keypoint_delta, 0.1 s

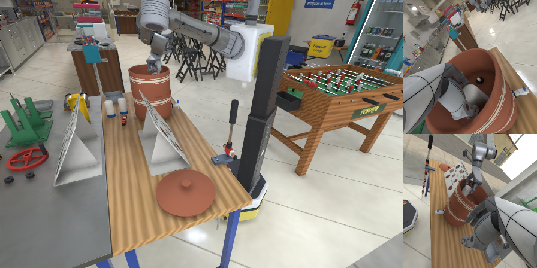R -229 292 1572, 0 100 0, -30 0 -95, 36, tips 14 25 134, 25 77 136, 6 77 136, -11 43 71. L -266 391 1250, 0 100 0, 61 0 -79, 33, tips 13 -18 134, 16 -85 136, 7 -49 68, -11 -46 60. Base. Camera 1481, 2 54 84, 100 -4 0

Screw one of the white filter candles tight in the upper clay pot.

R500500500501500504499500495t500500500i500500499m500500500r500500500 L500500500504500495496500505t499505500i500496500m500502508r500503507 B500500500
